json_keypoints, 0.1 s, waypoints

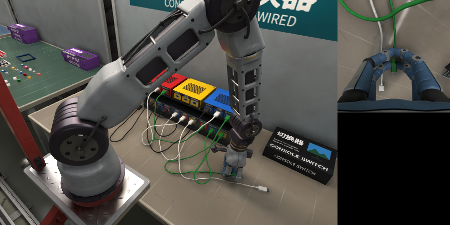R 627 -291 814, 0 0 -100, 89 46 0, 0, tips 18 -4 146, 18 5 146, -18 11 145, -18 -12 145. Base. Camera 66 -386 1481, 66 46 -59, 58 -81 2
{"arm": {"points": [627.0, -291.1, 934.4, 618.5, -295.5, 814.4, 636.2, -286.3, 814.4], "thumb": [18.4, -3.6, 146.3], "index": [18.4, 4.7, 146.4], "middle": [-18.4, 11.2, 145.5], "ring": [-18.4, -12.4, 145.5]}, "base": [0.0, 0.0, 0.000]}

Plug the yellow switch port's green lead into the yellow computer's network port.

{"arm": {"points": [621.6, -292.1, 952.4, 612.8, -296.6, 832.4, 630.5, -287.4, 832.4], "thumb": [18.3, 35.7, 112.6], "index": [18.4, -45.9, 95.4], "middle": [-18.4, -39.4, 100.0], "ring": [-18.4, 38.4, 100.8]}, "base": [0.1, 0.0, -0.001]}
